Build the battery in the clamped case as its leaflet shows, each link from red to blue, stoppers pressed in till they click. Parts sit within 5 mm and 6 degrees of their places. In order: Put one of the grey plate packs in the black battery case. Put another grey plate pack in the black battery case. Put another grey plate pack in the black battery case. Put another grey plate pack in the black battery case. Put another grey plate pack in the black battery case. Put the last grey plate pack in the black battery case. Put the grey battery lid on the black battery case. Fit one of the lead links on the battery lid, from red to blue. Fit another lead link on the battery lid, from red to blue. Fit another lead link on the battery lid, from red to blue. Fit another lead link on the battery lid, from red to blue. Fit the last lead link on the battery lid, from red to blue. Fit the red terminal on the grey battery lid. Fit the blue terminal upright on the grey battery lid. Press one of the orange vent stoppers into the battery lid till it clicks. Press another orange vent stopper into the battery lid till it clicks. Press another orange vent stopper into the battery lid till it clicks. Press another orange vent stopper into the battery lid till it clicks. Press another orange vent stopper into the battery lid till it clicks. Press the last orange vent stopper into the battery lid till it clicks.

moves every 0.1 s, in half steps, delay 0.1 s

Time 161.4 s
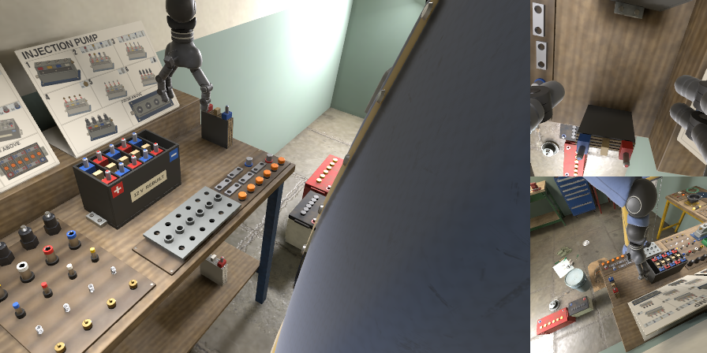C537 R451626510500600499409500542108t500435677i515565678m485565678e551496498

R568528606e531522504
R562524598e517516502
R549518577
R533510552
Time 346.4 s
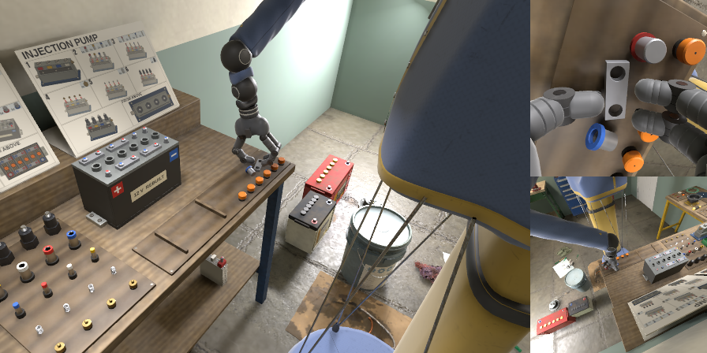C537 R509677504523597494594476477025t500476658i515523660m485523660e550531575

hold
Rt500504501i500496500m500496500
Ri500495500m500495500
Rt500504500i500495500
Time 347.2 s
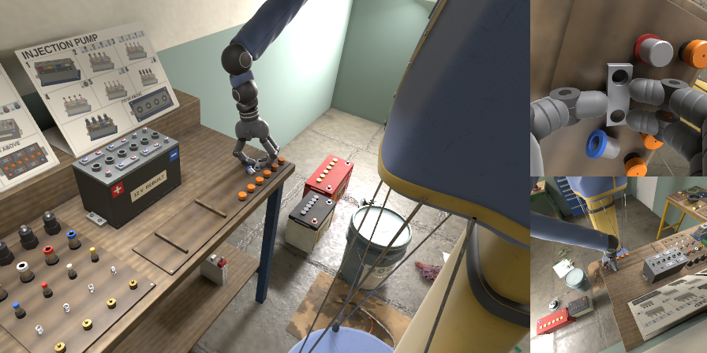C537 R509679504522597495595477477015t500480659i515517661m485518661e551533575

Rt500502498i500498498m500498498
Rt500504498i500496498m500498497
hold
Rt500505498m500496498
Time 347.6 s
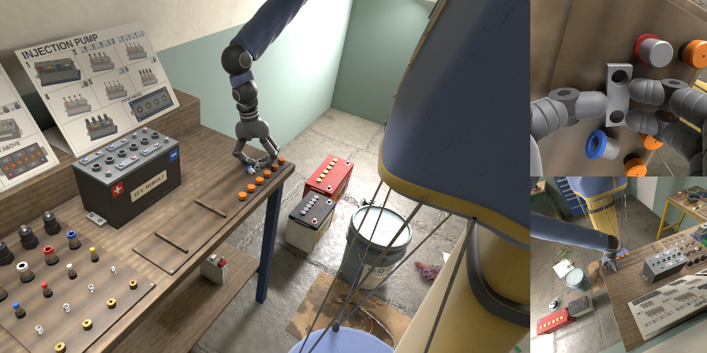C537 R509679504522597495595477477016t500479658i515517660m485517660e550533575

hold
hold
R503496500
R500482500
R490454499
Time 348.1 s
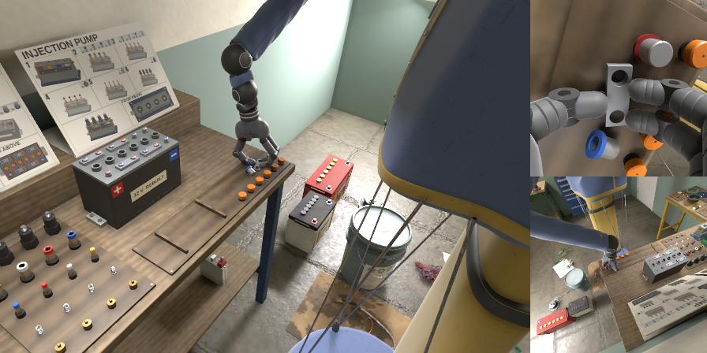C537 R509679504523597495595477477015t500480658i515517660m485517660e550533575

R477428495500504500500
R460406490500506500500
R445396486500508500500e461442485
R433392483500510500500e450440477
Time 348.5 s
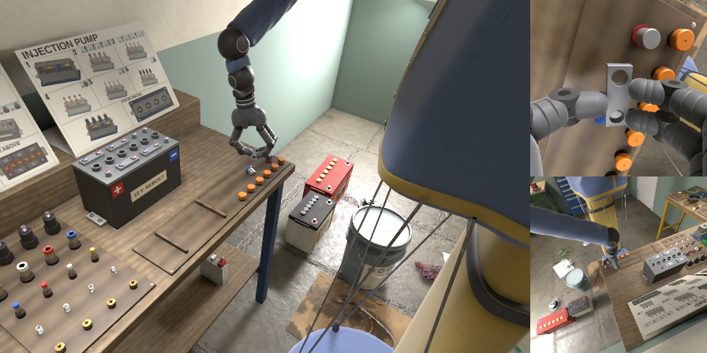C537 R504665502522597494594477475015t500480658i515517660m485517660e550525576

R429396482500510500500e450440474
R425406480500510500500
R420418479500512500500
R410436478500512500500e420436445
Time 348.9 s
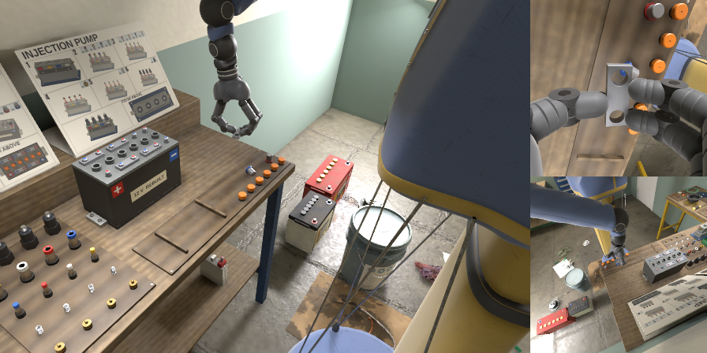C537 R489643498521598493592478468015t500480658i515517660m485517660e544512573

R402450475500510500500e409444433
R393466473500510500500e408472426
R389484471500510500500
R381494471500510503500
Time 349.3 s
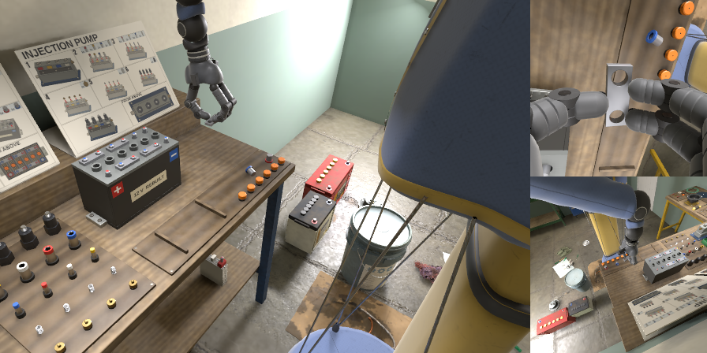C537 R469632493521597491589477461015t500480658i515517660m485517660e530502563

R379500467500510503500
R379504467503510503500
R381506469503510503500
R388510470502510504500e416524394
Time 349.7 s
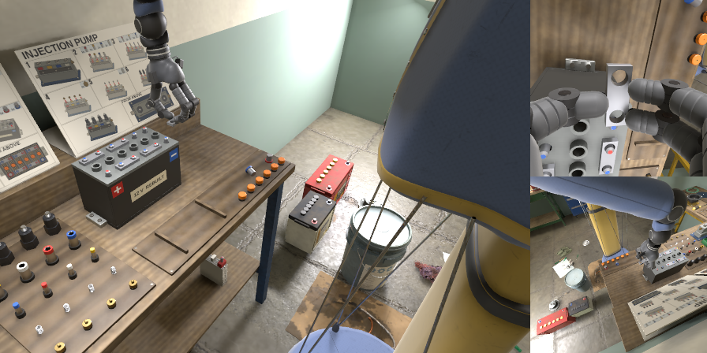C537 R443632486520597490586478454015t500480658i515517660m485517660e514504548

R400514474502508504500e421524397
R435514484502506504500
R469512492
R493506502
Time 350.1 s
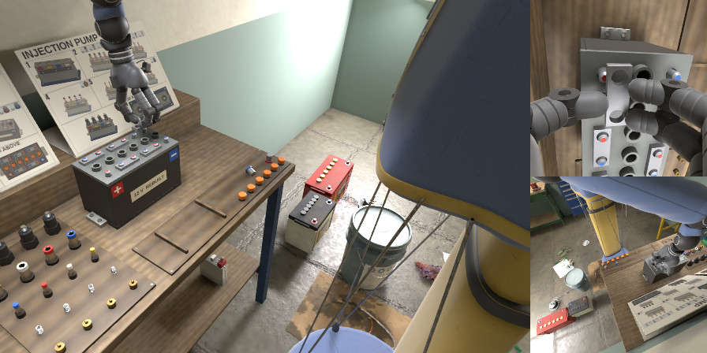C537 R422634480519598489583478449015t500480658i515517660m485517660e501507532

R501504501
hold
hold
R503504500501500501500
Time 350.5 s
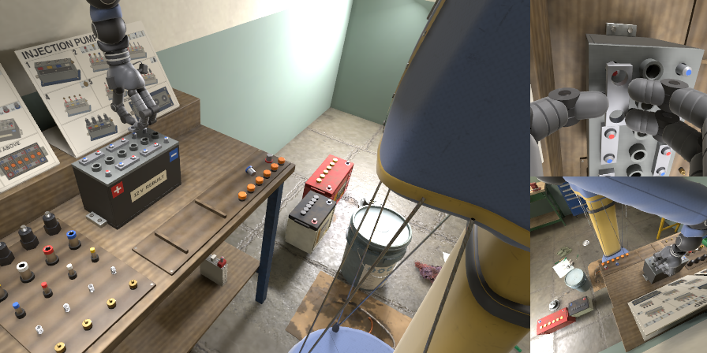C537 R421635480518598489583479449015t500480658i515517660m485517660e501508531

R504508501502500504500
R504512501502500504500
R503516503503500503500
R503520500503500503500
